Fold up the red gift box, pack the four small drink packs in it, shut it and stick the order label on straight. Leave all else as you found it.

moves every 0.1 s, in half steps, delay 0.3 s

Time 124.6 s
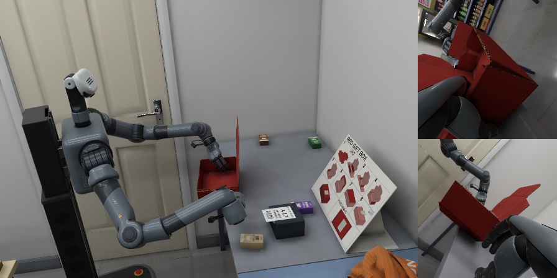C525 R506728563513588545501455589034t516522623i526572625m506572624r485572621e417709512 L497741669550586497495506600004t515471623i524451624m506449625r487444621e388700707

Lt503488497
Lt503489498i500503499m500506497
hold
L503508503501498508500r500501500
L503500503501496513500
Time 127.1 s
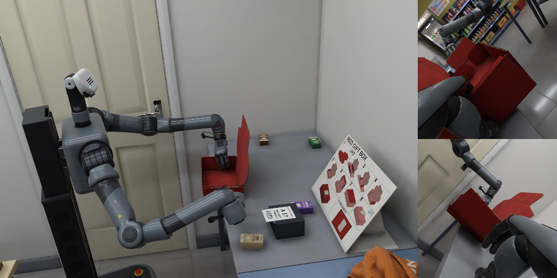C525 R506728563513589545501455589034t516522623i526572625m506572624r485572621e417709512 L497740671514597482505517598002t517469623i524450625m506450625r487449620e408686695

hold
L500500500
hold
hold
L500502500505498487500t502473490i499516493m500512493
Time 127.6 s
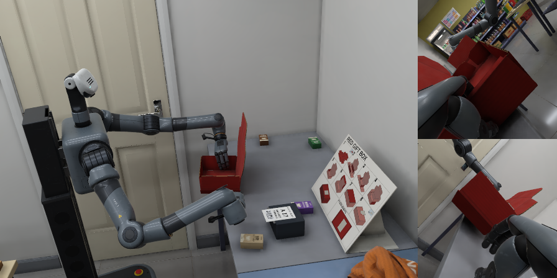C525 R506728563513589545501455589034t516522623i526572625m506572624r485572621e417709512 L496740671513595473506527596003t517470623i524450625m506450625r487449620e411683692

L497502499511494475500t502478493i499513494m500511494
L493504499514494472500t501483495i499511496m500509495r500501500
L494502496517494466500t501485496i499510496r500501500e434540552
L493506494519492459500t500486496m500509495
L493510494514494463500t500487497i499509497
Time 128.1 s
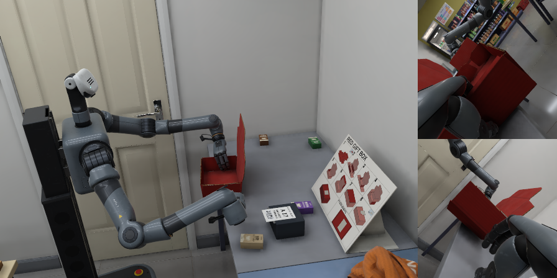C525 R506728563513589545501455589034t516522623i526572625m506572624r485572621e417709512 L497741672525595479506520598003t517470623i524449625m506450625r487449621e405689698

L496514495507498473500t500488497m500508496
L499518498504500480500i499507497m500507496
L501524502501500487500m500506497
L501524502499500492500t501487497i500505498
Li499507497m500504498
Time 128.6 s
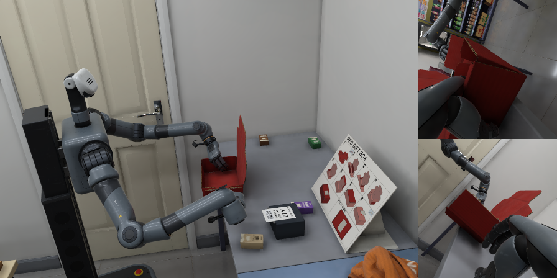C525 R506728563513588545501455589034t516522623i526572625m506572624r485572621e417709512 L497742671553584494505505600004t516472624i524451624m506451625r487450621e389699708

hold
hold
L504514505501500502500
L504502505503498507500
L504498505502498505500
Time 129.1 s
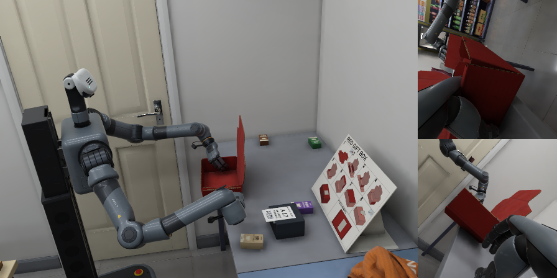C525 R506728562513588545501455589034t516522623i526572625m506572624r485572621e417709512 L497742670557582494504504600004t516473624i524452624m506451625r487450621e386701708

L503498503501500502500
hold
hold
hold
hold
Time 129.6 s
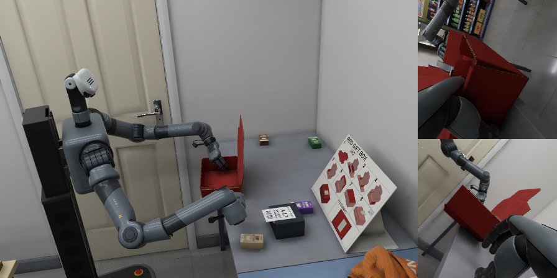C525 R506728563513589545501455589034t516522623i526572625m506572624r485572621e417709512 L497742671553585496503503600005t516473624i524452624m506451625r487450621e388700708

R475502527501508502500
R450504554501516502500t500499500i500501500m500501500r500501500
R449498567502516499500
R466490570504510498500t500498500i500502500m500502500r500502500
R485488575508502499500
R499484580511496500500t500497500i500503500m500503500r500503500
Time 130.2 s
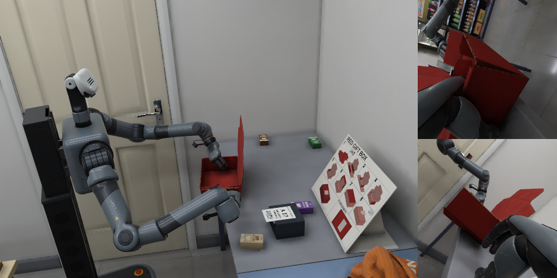C525 R501729568514589544507455589034t516522623i526572625m506572624r485572621e410712511 L497742671553585496503503600005t516473624i524452624m506451625r487450621e388700708

R504482582517490499500i500502500m500502500
R505482579521486497500i500502500m500502500r500502500
R508490580523480496500m500502500
R509500579521478497500t500499500i500502500r500501500
R508516571504486498500
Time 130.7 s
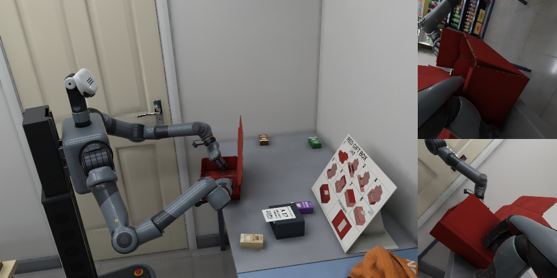C525 R497725589516584551507447585040t516519623i526575625m506575624r485575621e409716517 L497742671553585496503503600005t516473624i524453624m506451625r487450621e388700708

R503528560485496500500i500502500
R498530540463502501500i500502500
R496532521447504500500t501502500m500498500r500498500
R498534510443506500500t501505500i500498500m500499500r500495500
R502538504442506502500t501508499i500496500m500498500
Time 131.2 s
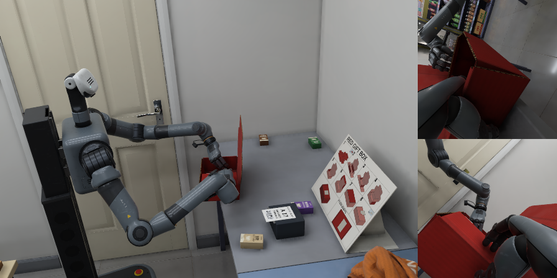C525 R498727609508580559495441581043t516518623i526577624m506577624r485576621e419718528 L497742671553585496503503600005t516473624i523453624m506452625r487450621e388700708

R503542503442506502500i500495500
R505540502447506500500i500495500m500498500
R504526498468504497500i500495500m500498500r500498500
R499510494489500496500t500504500i500495500m500498500
R498502490498500495500t500506500m500497500r500498500 Lt503485496i500505498
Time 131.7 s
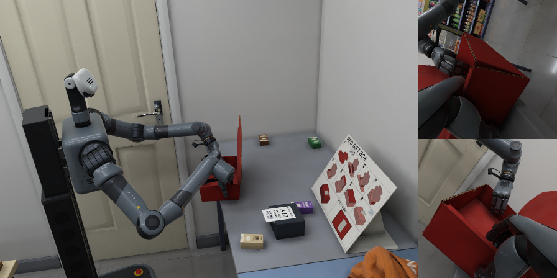C525 R498736611509599511500489599038t517522623i526576624m506576624r485572621e430709527 L497742671553585496503503600005t516473624i523453624m506452625r487450621e388700708

R500502489500500496500t500507499i500495499r500498500
R499502494501500497500t500507499i500494499m500496500r500497500
R500500496t501507499i499493499m500496500r500497500
Rt501507499i499493499m500496499r500497500
Rt501508498i499492498m500496499r500497499 L498500501
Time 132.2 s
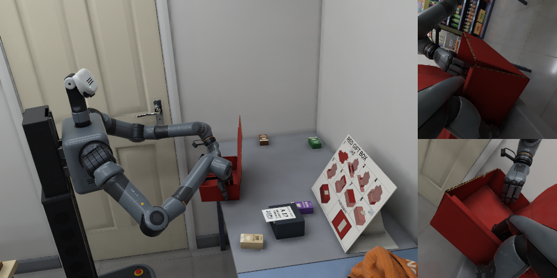C525 R499740609513599496502504600028t517528622i526572625m506572624r485569621e432708527 L497742671553585496503503600004t516473624i524452624m506451625r487450621e388700708

R500500496t501509498i499490498m500495499r500497499
R500500496502500499500t501511497r500497499
R499498494508498499500t501511497i499490498m500495499
R499498494515498500500t501512497i499489498m500494499
R500496496520498500500t501512496i499488497m500494498r500497499
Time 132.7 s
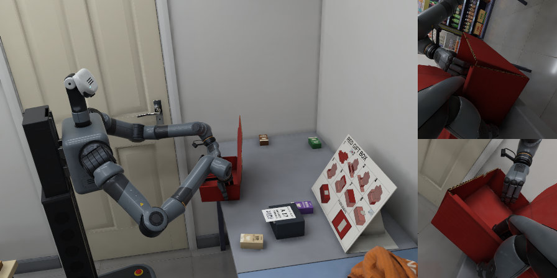C525 R499740609513599496502503600022t517531622i526570624m506569624r486567621e432708527 L497742671553585496503503600004t516472624i524452624m506451625r487450621e388700708

R498498496522498499500t502513496i499488497m500494498r500497499
R498496496522498499500t502514496i499488497m500493498r500497499
R501496497522498501500t502514496i499488497
R501498497522496501500t502514495i499488496m500494498r500497499
R499498498520496500500t502515494i499488496m500494498
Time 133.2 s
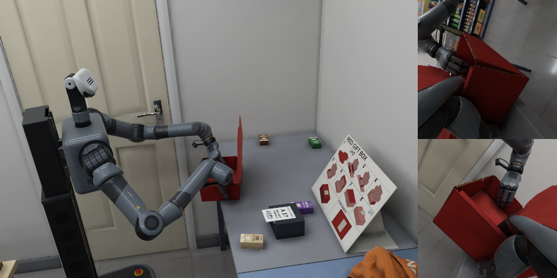C525 R499740608514599508500492600015t517535621i525567624m506567624r486566621e428710524 L497742671553585496503503600005t516472624i524452624m506451625r487450621e388700708

R500500500513500499500t502516494i499488496m500494498
Rt503517494r500498500
Rt503519493r500499500
Rt504520492i499490497
Rt504521491r500499500
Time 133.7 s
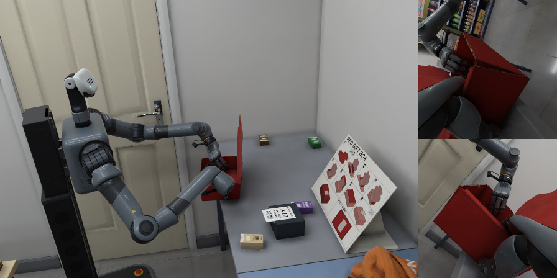C525 R499740607514595527498473596007t517538621i525561623m506562623r486563620e423713523 L497742671553585496503503600005t516473624i524452624m506452625r487450621e388700708

R496498502500500496500t503518493i499491497
R495500504488502479500t503513495i500494498m500498499e484508494
R493502508479506463500t502510497i500496499m500499500
R492504510477508458500t501507497i500498499
R493504508479508459500t501506498m500501500
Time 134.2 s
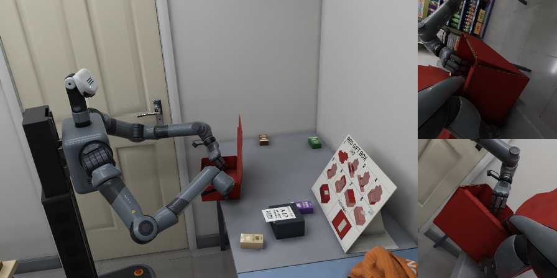C525 R499740607515596525498475597006t517538621i525560623m506561623r486562620e423713523 L497742671553585496503503600005t516473624i524453624m506452625r487450621e388700708

R494510507484504465500t501507498i500497500m500498500r500501501
R496516506490502474500
R497522503495502480500t501507498i500498500
R499524503499500487500t501507498i500499500r500499500
R501526502t501507498i500498499
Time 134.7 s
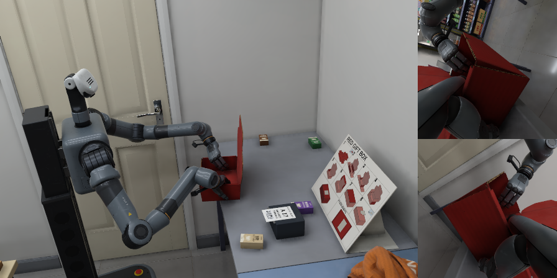C525 R499740608548588506499494600006t517538622i525560623m506561623r486562620e417715521 L497742672553585496503503600005t516474624i523453624m506452625r487450621e388700708

R503522501
R504512500496500506500t501507498r500499500
R504504500495502509500
hold
R501502502r500499500
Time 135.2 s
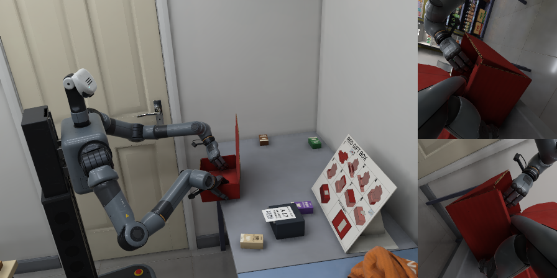C525 R499741608556583505499495600006t516536622i525558623m506559624r486562621e414717520 L497741672554584496503503600005t516474624i523453624m506452624r487450621e388700708

hold
hold
Rr500499500 B502500499
B509500496
B521500490
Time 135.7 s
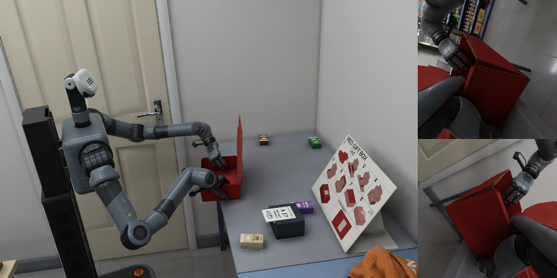C525 R499741608552585503501497600006t517536622i525559623m506559624r486560621e416716521 L497742672553585496503503600005t516474624i523453624m506452625r487450621e388700708

Rr500499500 B535499481
B546498471
R506506499 L508504494 B554497467
B559497467
Rr500499500 B561497467
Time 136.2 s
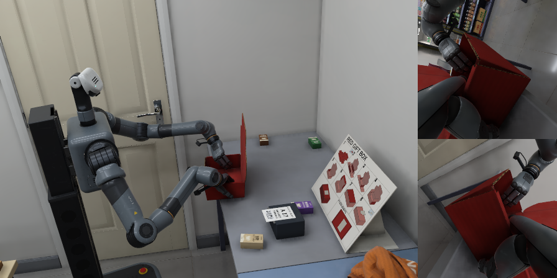C525 R507740610553585502501497600006t517536622i525559623m506559624r486559621e423716524 L505741674554584496504503600005t516474624i523453624m506452625r487450620e397700711

Lt501485497m500502499 B560497469
B555497472
B548497477
Rr500499500 B538497483
R498502501 L497498497 B525498490
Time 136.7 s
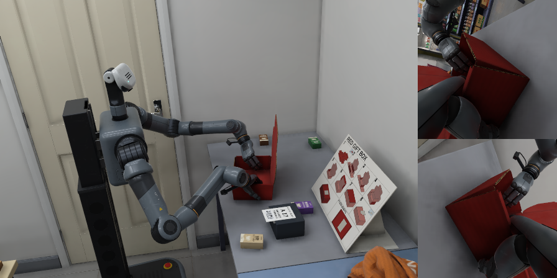C525 R537741603552585496512497599007t517536622i525558623m506559624r486559621e444716526 L542742666552585490514503599005t516474624i523453624m506452625r487450620e438700715

B511498498
Rr500499499
hold
L499500498
Rt500508498
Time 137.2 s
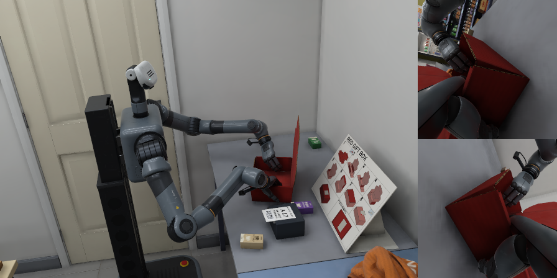C525 R554741598552585493518497598007t517536622i525558623m506559624r486558621e456716527 L563742660551585487520503598005t516474624i523453624m506452625r487450620e461700716

hold
Rr500500501
hold
Rr500499500
Rr500498499
R500500500t501509497i500498500 L498500501500500500500t502483496 B500500500
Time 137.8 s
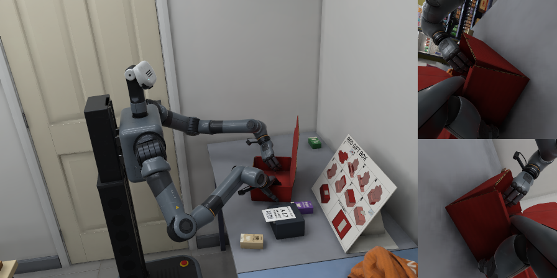C525 R553741599552585493518497598006t516536623i525558623m506559624r486559621e456716527 L562742661552585487520503598005t516474624i523453624m506452625r487450620e461700716

R501500502500494500500t501512496i500496499m500498499 L486500502500494500500t503480494i499507497m500504498r500501500
R501500502500486500500t501513496 L469500505500486500500t503479494
R501498502500480500500i500495498 L460500505500482500500i499508497
R502498504500480500500t501513496 L458500504500480500500r500501499
R502498505502480499500 L458500504500480500500
R501498508502480499500 L458498504500482500500
R501498506501480497500 L457498502500482500500
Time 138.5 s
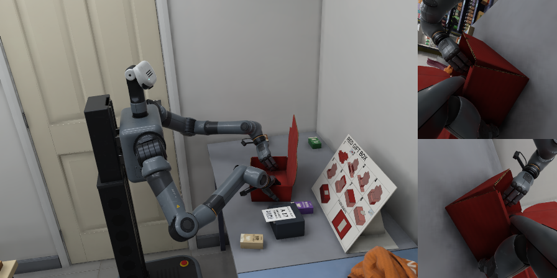C525 R554741599552585498509497600005t516537623i525558623m506559623r486558621e459714525 L557742662553585492511503599004t516473624i524453624m506452625r487450621e454702720

R500498509500482500500t501511496i500496499 L460500503500482500500t502483495i499507497m500504498r500500501
R501498506500488500500t500505499i500498500m500499500r500499500 L473500499499488498500t501493499i500503499m500502500r500500501
R500500504t500499500i500501500m500501500r500501500 Lt500501500i500499500m500499500r500499500
R500500504t500499500 L499500494500498500500t500501500
R500500504t500499500i500502500m500502500r500502500 Lt500501500i500498501m500498500r500498499
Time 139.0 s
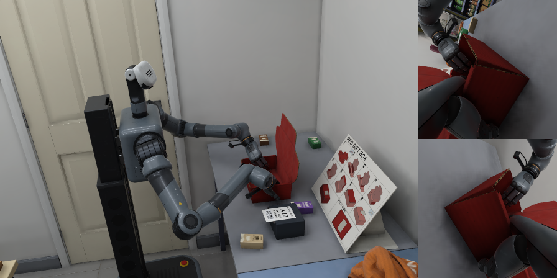C525 R554740601552585507490497599005t516537623i525558623m506559623r486559621e463710523 L545741664553585502493503600004t516473624i524452624m506452625r487451620e441706726

R499500503t500499499i500503500m500503500r500503500 Lt500500499i501494502m500497500r500497500
Rt500497499i500505500m500505500r499506500 Lt500502499i501492501m500494500r499494500
Rt501489500i501512501m500511501r499509500 Lt501505499i502481501m500482501r499490500
Rt501484500i501514501m500512501r499509500 Lt501511499i502481500m500478501r499486501
Rt501487500i501510501r499510500 Lt501511500i502477499m500485500r498482501
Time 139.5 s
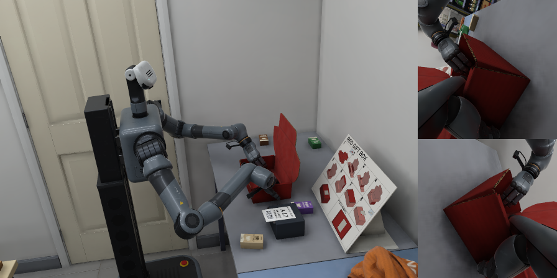C525 R554740602552585509488497599011t516533624i525559623m506560623r486560621e463710523 L544742663553585503490503599009t516477624i523453624m506450625r487449620e440707726

R500496500t500494500m500505500 L500498500t500506500i502483498m500490499
R500486500t500500501e501488502 L500488500t500499500i501485498r499491500e502486499
R500474500t500501500e499474503 L500474500t500496500i501494499e502470499
R499462498t500501500e500462500 L500460500t500495500i500501501e502460499
R499452498e502456499 L500450500t500495500e503458501
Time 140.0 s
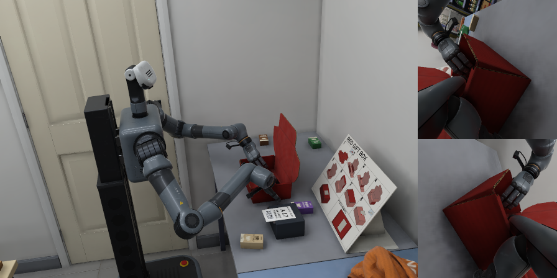C525 R554740602552585509488497599040t517517623i526574625m506574624r485574621e463710523 L544741663553585503490503599044t517488623i526427625m506428625r485429621e440707726

R500448500e504456498 L500448500t500497500i500504501e503456501
R500454500e502458499 L500456500e501458502
R500460500e500460500 L500460500e500460500
R500462500e500460500 L500460500e500460500
R500462500e500460500 L500460500e500460500
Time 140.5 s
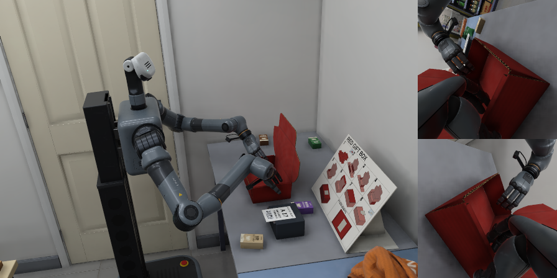C525 R554729602552585509488497599040t517518623i526574625m506575624r485575621e464700523 L544730663553584503490503600041t517482623i526424625m506425625r485425621e440696726

R500460500e500460500 L500462500e500460500
R500460500e500460500 L500460500e500460500
R500460500e500460500 L498460501e500460500
R500460500e500460500 L498460501e500460500
R500462500e498460501 L500462500e500460500
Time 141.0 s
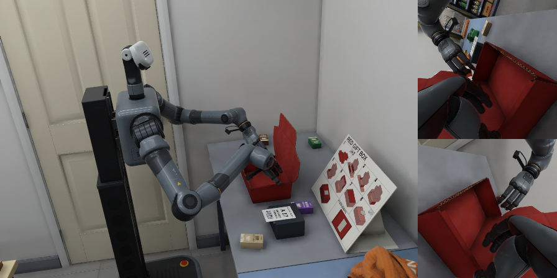C525 R554719602552585509488497599040t517518623i526574625m506575624r485575621e464689523 L544720663553584503490503599041t517482623i526425625m506425625r485425621e441685726

R498468501e496462502 L500468500e499462498
R498480501e496470502 L500480500e498470496
Re498486501
hold
hold
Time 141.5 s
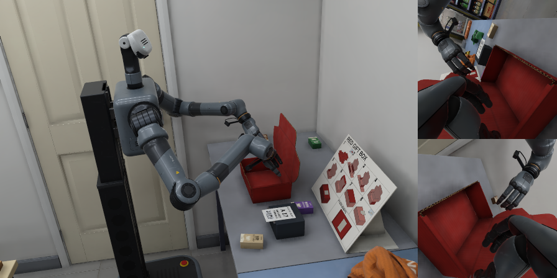C525 R554707602552585509488497599040t517518623i526574625m506575624r485575621e464678524 L544708663553584503490503599041t517482623i526425625m506425625r485425621e440674726

hold
hold
R499464494500524511500t500496500i500505500m500504500r500504500 L498472496516480502500
R499430487501546522500t500491500i501510500m500510500r499510500 L497442493532458503500
R498418486502554523500t500485500i501515500m500515500r499514500 L497412493537448505500e554494469
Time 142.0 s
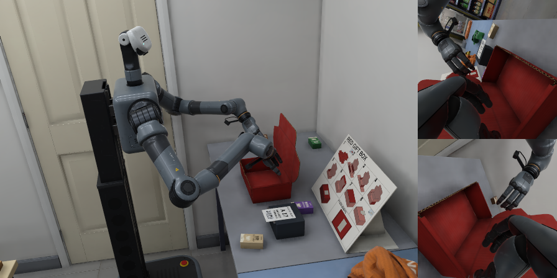C525 R554707602552585509488497599040t517518623i526574625m506575624r485575621e463676524 L544708663553585503490503599041t517482623i526425625m506425625r485425621e440673726

R499420483503556525500t500483500i502517500m500517500r499516500 L496392502535450508500
R502420484506556524500t500484501i502517500m500518500r499515500 L493380514521470512500
R502422486508556523500t500484499i501513500m500517500r498517500e531494521 L491378528502494514500
R498422486510556522500t500488498i501508499m500512500r499511500e535492524 L486380542484516507500
R498418486512556521500i501506499r499507500 L482382552473534499500e483476534
